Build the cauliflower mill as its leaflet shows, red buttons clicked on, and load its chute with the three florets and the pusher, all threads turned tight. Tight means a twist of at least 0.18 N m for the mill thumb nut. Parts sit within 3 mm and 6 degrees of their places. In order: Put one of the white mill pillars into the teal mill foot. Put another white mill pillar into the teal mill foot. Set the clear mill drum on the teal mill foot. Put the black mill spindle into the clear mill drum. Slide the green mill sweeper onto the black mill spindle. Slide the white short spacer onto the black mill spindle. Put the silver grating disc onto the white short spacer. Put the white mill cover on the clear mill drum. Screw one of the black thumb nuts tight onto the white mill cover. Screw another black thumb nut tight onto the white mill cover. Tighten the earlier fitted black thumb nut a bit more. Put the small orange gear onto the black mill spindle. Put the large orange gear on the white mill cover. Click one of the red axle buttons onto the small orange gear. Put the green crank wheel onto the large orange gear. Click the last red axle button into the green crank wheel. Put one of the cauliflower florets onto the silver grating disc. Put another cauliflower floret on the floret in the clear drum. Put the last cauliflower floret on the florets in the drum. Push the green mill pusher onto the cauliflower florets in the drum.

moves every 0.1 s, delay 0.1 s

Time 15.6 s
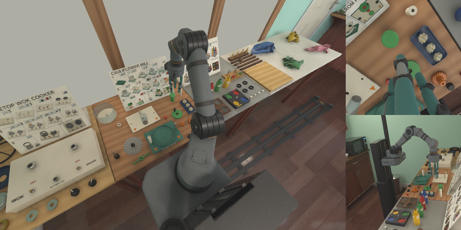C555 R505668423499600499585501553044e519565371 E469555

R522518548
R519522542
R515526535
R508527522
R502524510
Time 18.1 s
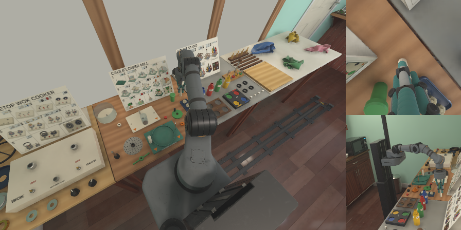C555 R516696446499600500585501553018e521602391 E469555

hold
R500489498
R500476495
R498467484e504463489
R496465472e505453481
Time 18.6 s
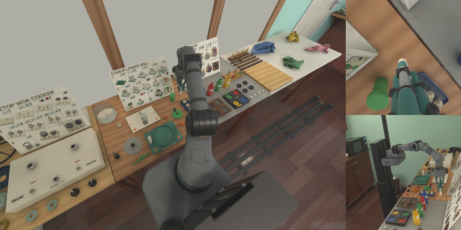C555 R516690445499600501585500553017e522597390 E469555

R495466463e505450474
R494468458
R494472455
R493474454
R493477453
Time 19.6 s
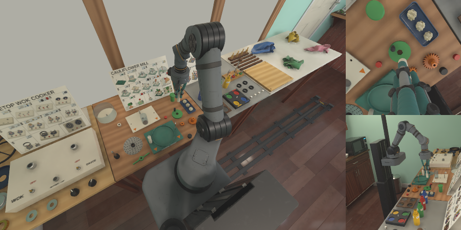C555 R509660396499600502585500553017e526551351 E469555

R493485450
R492486450
R492490450
R493494452
R494500461
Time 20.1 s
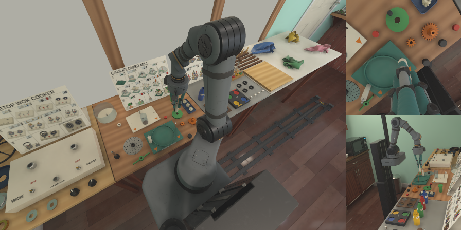C555 R505654370499600501585500553017e530542331 E469555

R495507473
R497515486
R499518495e495504511
R499512499e498504509
hold
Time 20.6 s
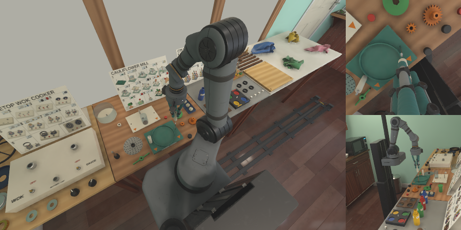C555 R504660362500600500585501553017e529542330 E469555

hold
hold
R501511501
R501520501500500499500e492508513
R501520501e494509512
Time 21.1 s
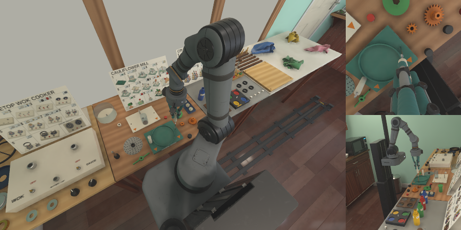C555 R504663362499600500585501553017e528543332 E469555

R500514500e496507507
R500513499e497506506
R500516500
R500524501
R500532500
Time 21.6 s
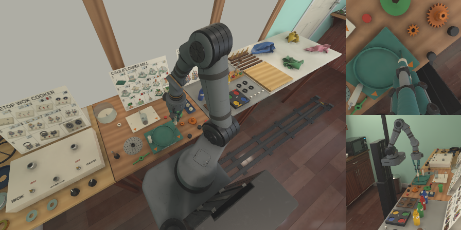C555 R504674363500600500585500553017e523549340 E469555

R500536500
R500534500
R500527500
R500518500
R500509500
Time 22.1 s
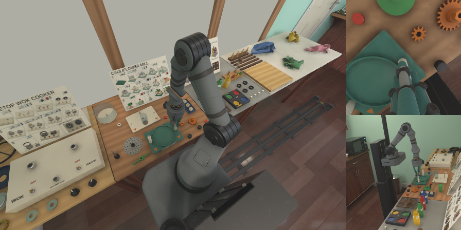C555 R504690362500600500585500553017e515560350 E469555

hold
hold
R500500500500500500516
hold
hold
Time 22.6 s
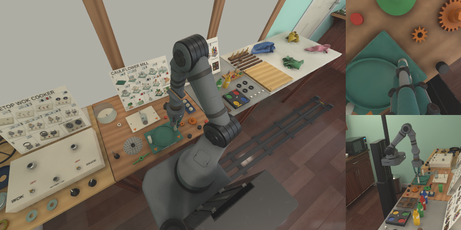C555 R504691362500600500585500553021e514560350 E469555

hold
hold
hold
hold
hold
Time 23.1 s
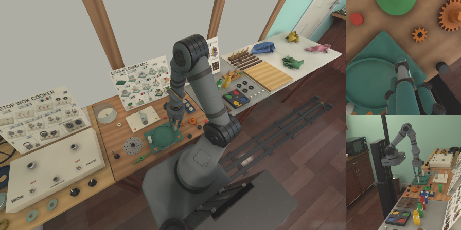C555 R504691363500600500585500553034e514560350 E469555

R500487500e511491487
R500472500e519481477
R500462499
R498460500500498500500
R488464503500494500500
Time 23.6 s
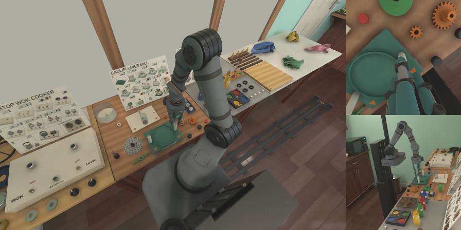C555 R503676363499600501584500554034e522550340 E469555

R476470506500489501488
R463475510501483501500
R454479512502478501500
R449484513502476501500
R447488513502476501500
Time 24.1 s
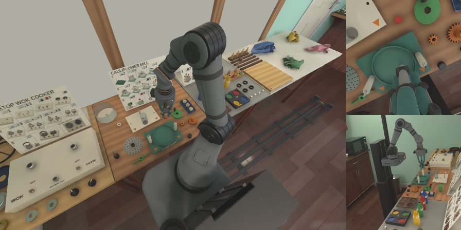C555 R487663367497600502567500575022e520547336 E469555

R447491514503475502500
R447492514503475502500
R447494513503475502500
R447495513504475501500
R447497514505476501500
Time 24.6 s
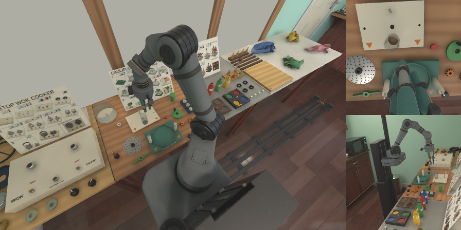C555 R458659374493600504526498597022e504551341 E469555

R447498514505476502500
R447499514504475502500
R447499514505475501500
R447501514505475501500
R447502513506476501500
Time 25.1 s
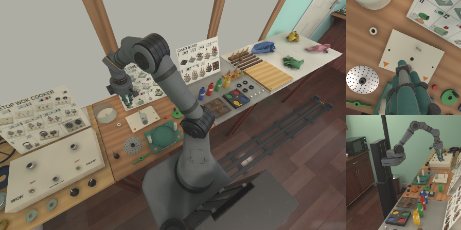C555 R427658381489599508476490596022e481560347 E469555

R447503514506476501500
R447504514506475501500
R447506514506476501500
R447508514506476500500
R448511514507476500500
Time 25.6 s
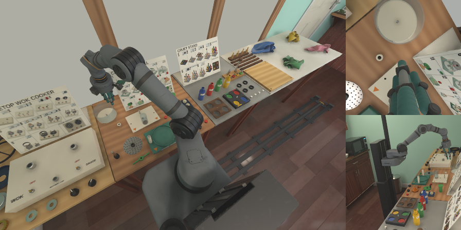C555 R399661388485598511436482575022e459574351 E469555

R449514514507477500500
R454517513506479501500
R462521511506483501500
R476527508504490501500
R488531504503495501500
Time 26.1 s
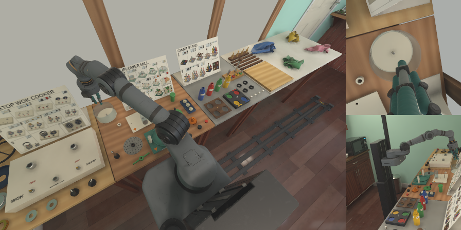C555 R378671393481597513415477547022e441594351 E469555

R497531503
R500527502
R500517502
hold
hold
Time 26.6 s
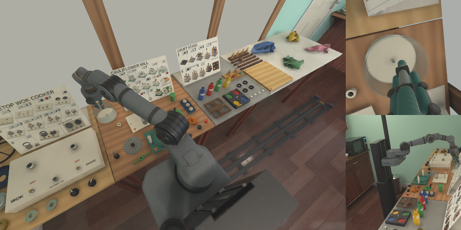C555 R376682394480597515414476545022e440600352 E469555

hold
hold
hold
R501514499499500499500
R502528497
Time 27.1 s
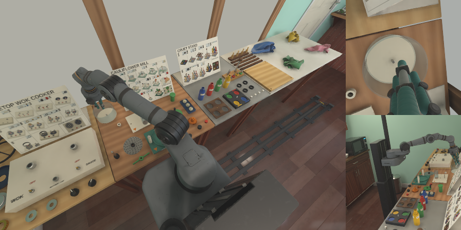C555 R376684394481597514414476545022e439601352 E469555

R501538498
R500540500500500500500
R500536501
R499527500
R500515500
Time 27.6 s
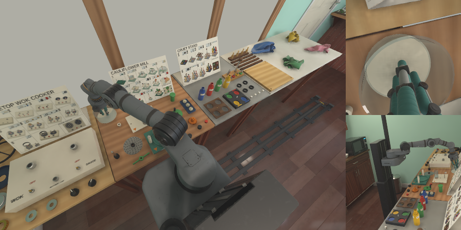C555 R377702393482597513414477546022e438612352 E469555

hold
R500501501500500500478
R500501501
hold
hold
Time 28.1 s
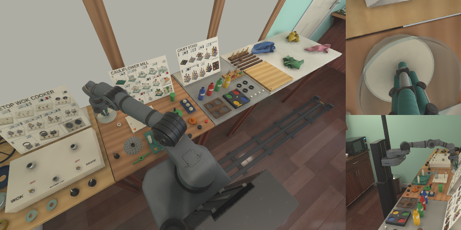C555 R377704393482597513414477546011e438615352 E469555

hold
hold
hold
hold
R499492501
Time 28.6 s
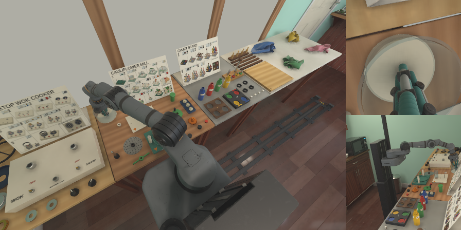C555 R377704393482597513414478546008e438615352 E469555

R498486501
R498482501
R499484501
R500489501
R500496500
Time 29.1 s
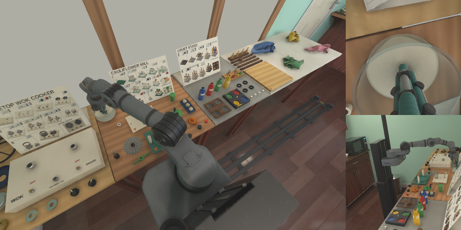C555 R376697394481597514414477546007e438611352 E469555

hold
hold
R502488499e506491501
R506476498
R518469494499501500500
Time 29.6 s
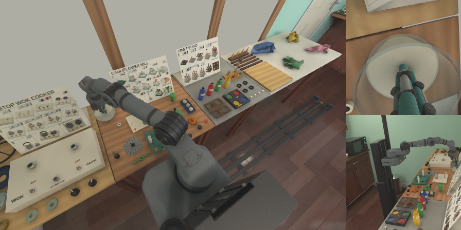C555 R377695393481597514414477546007e439610352 E469555

R531469488498501499500
R540470484498501498500
R545474481498502498500
R547478480497502498500
R548479480497501497500
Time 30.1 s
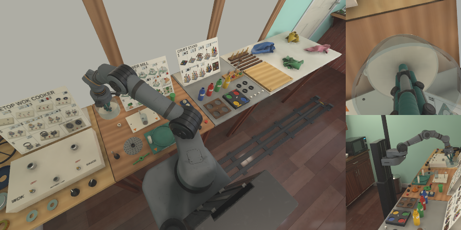C555 R395680386483598513415478548007e454587352 E469555

R548481481497501497500
R548483480497502497500
R549485480497502497500e537476490
R550485480497502497500
R550486480497502497500
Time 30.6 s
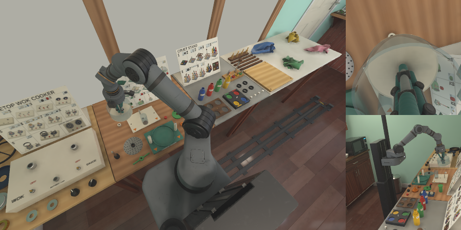C555 R423670375487599510416483552007e479567345 E469555

R550487479497502498500
R550489479497502497500
R550490479497502497500
R550492480497502497500
R551493480
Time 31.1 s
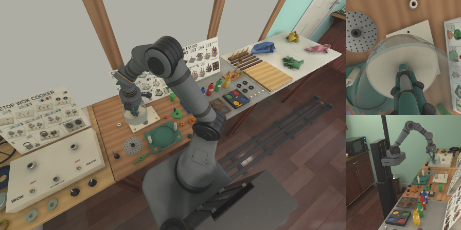C555 R447665365489599507417487555007e495557339 E469555

R551494479498502497500
R551496479497502497500
R550500479497502497500
R548505480497502497500
R540510484
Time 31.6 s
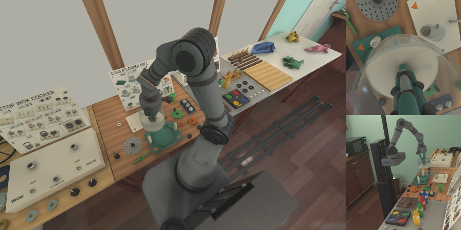C555 R474663355493600504419492558007e514548331 E469555

R529515489
R516520494499500498500
R506521497
R500513499
R500504500
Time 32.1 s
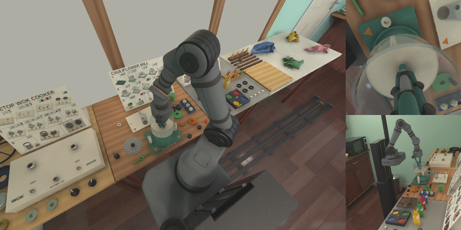C555 R485672350496600503419495559007e517549331 E469555

hold
hold
R499512500e495510502
R499525500e486517508
R500533500
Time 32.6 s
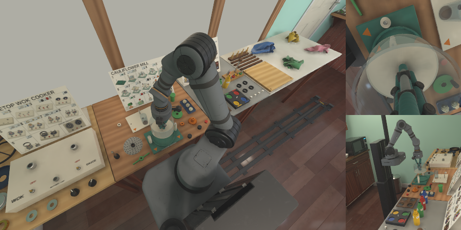C555 R485676351496600503419495559007e515551331 E469555

R500534500
R500532500
R501526500
R501514500
R500504500
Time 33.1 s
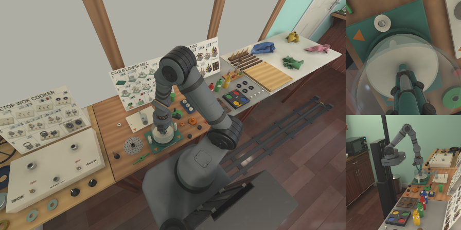C555 R485693351496600503419495559007e505563338 E469555

hold
hold
R500493499
R500488499
hold
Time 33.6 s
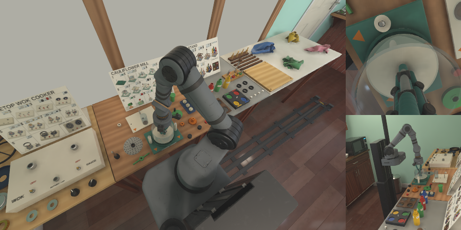C555 R485692350495600503419495559007e505563338 E469555

R500500500
R500508501
R500511501
R500508500
hold
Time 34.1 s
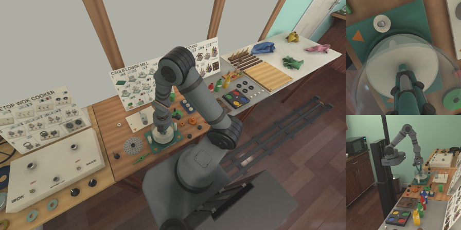C555 R485694351496600503419495559007e503564339 E469555

hold
hold
R500505500499500500500
R500510500
R500511500
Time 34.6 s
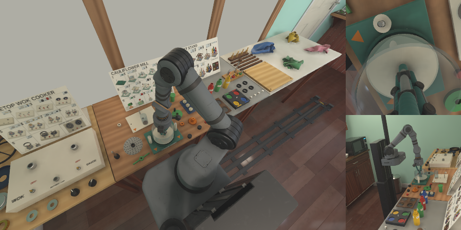C555 R485697351496600502419495559007e502566340 E469555

R500508500
R500507499
R500506499
R500504500
hold
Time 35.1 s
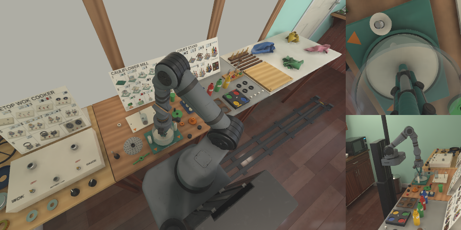C555 R485700351496600502419495559007e500569341 E469555

hold
R500501500500500500521
hold
hold
hold
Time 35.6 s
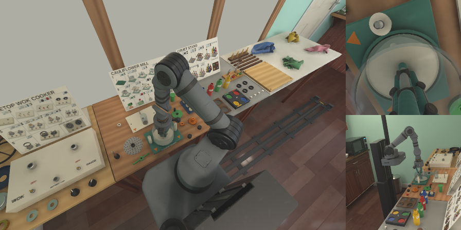C555 R485701350496600502419495559016e500570341 E469555

hold
hold
hold
hold
R500486500e507489496
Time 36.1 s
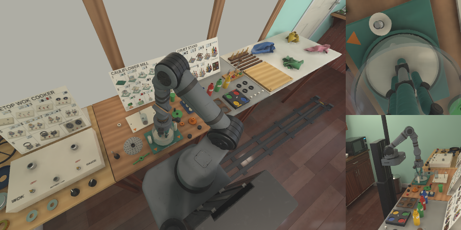C555 R485701350496600502419495559028e500570341 E469555

R500472500e514477491
R500460500e520469487
R499454500e524468484
R496458498500501499500
R489466494
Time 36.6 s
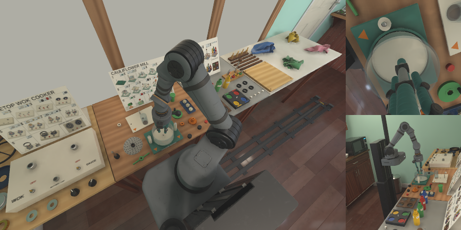C555 R483680350495600503420495559028e511554334 E469555

R476472488499502499500
R463476483499502499506
R456482480499502499500
R453487478499503499500
R451492477499503499500
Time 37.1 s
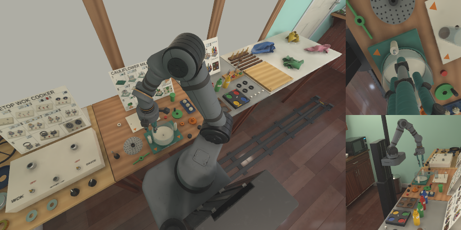C555 R465668341497600502422497562034e505550328 E469555

R451494476500503499500
R451497476500503500500
R451499477499503500500
R451501477499503500500e466515492
R451503477499502500500
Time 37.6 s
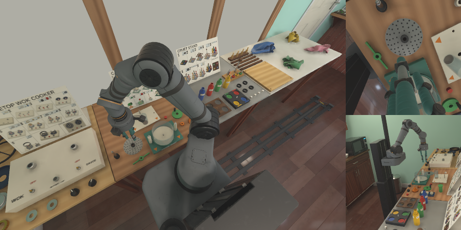C555 R442666330499600501425499566034e489554325 E469555

R452506477500502500500
R453510478500503501500
R458515481
R467518485499501501500
R481520491500501501500
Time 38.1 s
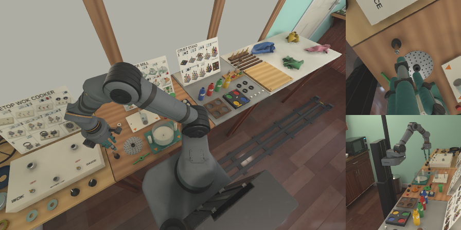C555 R416673317500600500428500570034e465566319 E469555

R493520497
R499512500
R501504501
hold
hold
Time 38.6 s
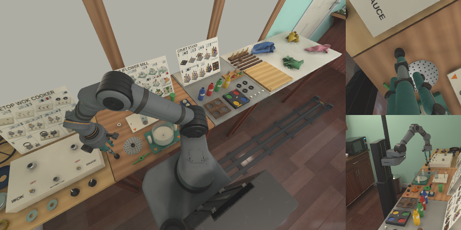C555 R414679316499600500429499570034e462569318 E469555

R501508499499501500500
R501517499499503500500
R501524499500503500500
R501525499
R501522499500501500500
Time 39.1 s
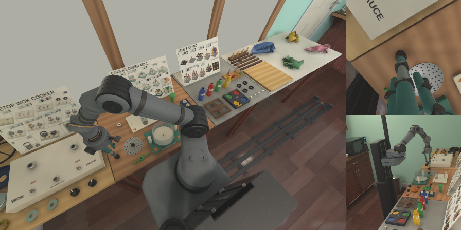C555 R415688316500600500431500572034e459575318 E469555

R500516500
R500508500
hold
R500500500
R500500500500500500466
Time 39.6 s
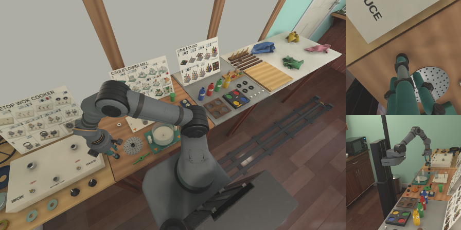C555 R415692316500600500431500573034e458577318 E469555

hold
hold
hold
hold
hold
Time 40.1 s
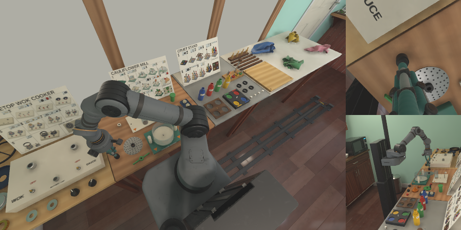C555 R415692316500600500431500573011e458577318 E469555

hold
hold
hold
hold
R502487501
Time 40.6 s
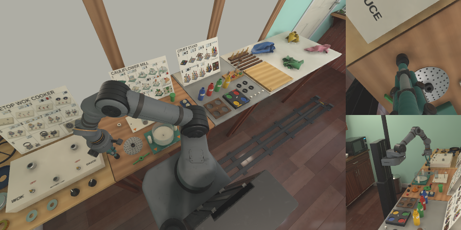C555 R415692316500600500431500573009e458577318 E469555

R505474503
R516466508500498500500
R527464513500497500500
R536465517500497500500
R541469520500497499500
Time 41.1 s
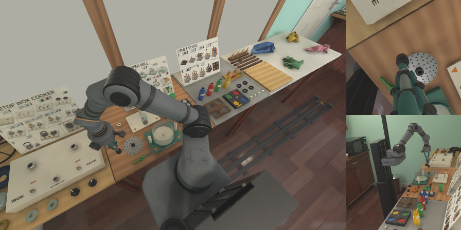C555 R425675321498600500429498570009e472563321 E469555

R543473521500497499500e543478509
R544476521500496498500
R546479521500496498500
R547481522500496499500
R547484523500496499500
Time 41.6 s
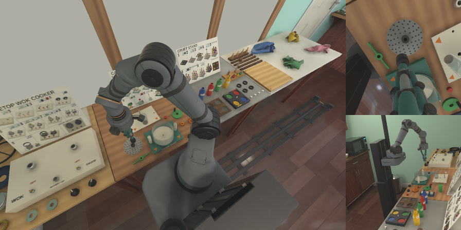C555 R446663331498600500425499566009e490554324 E469555

R548486524500496499500
R549490524500496499500
R548494524500496499500
R547501523500496498500
R543508521500496498500
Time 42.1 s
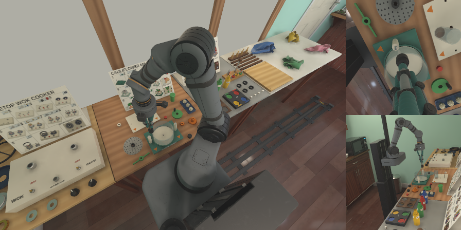C555 R471658344498600500420498560009e513546326 E469555

R533517516500497499500
R521523510
R510527505
R503525502
R500515500
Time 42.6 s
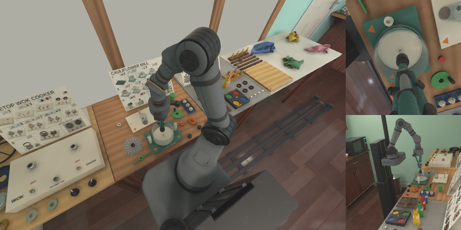C555 R484670351500600500418500557009e515549332 E469555

R500505500e499503500
Re504502497
hold
hold
R500511499500498500500
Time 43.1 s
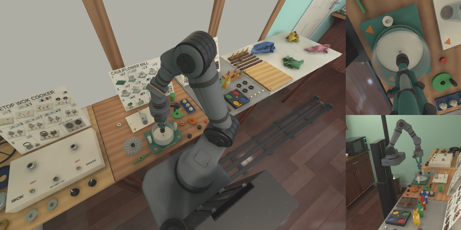C555 R484672351499600500418499557009e514550332 E469555

R501522499500496499500
R501524499500496499500
R500519499500497500500
R500514499
R500511500
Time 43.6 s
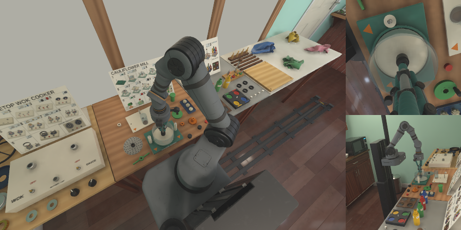C555 R485682350500600500415500552009e509555335 E469555

R500511500
R500511500
R500507500
hold
hold
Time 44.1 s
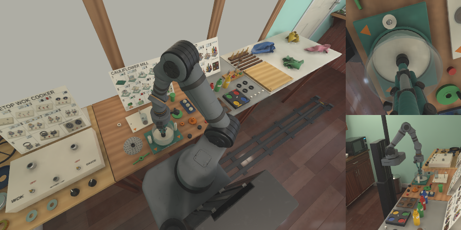C555 R485686350500600500415500552009e506559337 E469555

R500502500500500500518
hold
hold
hold
hold
